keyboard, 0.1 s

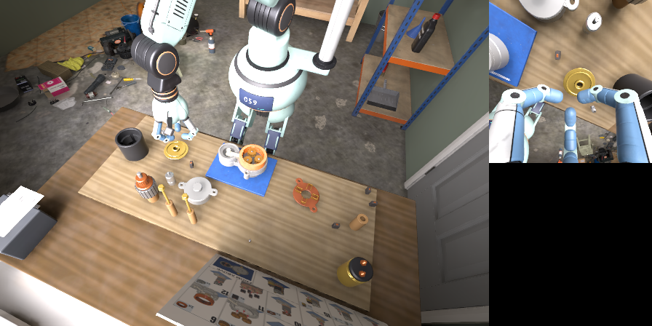R -175 542 470, 0 100 -1, -94 0 35, 24, tips 0 -21 132, 17 10 132, -17 10 132. Base. Camera 1438, 3 82 57, 100 -4 0

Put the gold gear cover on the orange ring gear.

> a6 f7 w1 z2
